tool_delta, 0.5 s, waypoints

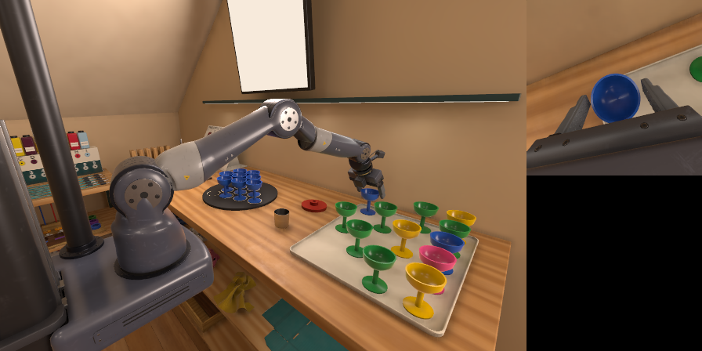R 417 351 870, 46 82 35, 61 0 -79, 84. Base. Camera 445, -1 30 95, 100 2 0

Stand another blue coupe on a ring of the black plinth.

R499500501500500500481 B500500500
